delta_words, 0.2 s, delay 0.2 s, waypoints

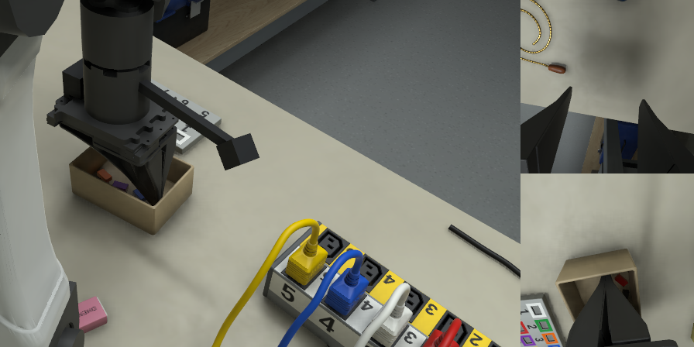R -43 454 412, -2 100 -5, -46 -5 -89, 0. L -389 362 803, -2 100 -2, -83 -1 56, 75. Camera 1236, 9 70 71, 99 -13 0

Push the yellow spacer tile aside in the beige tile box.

R down 1 tipaway 0
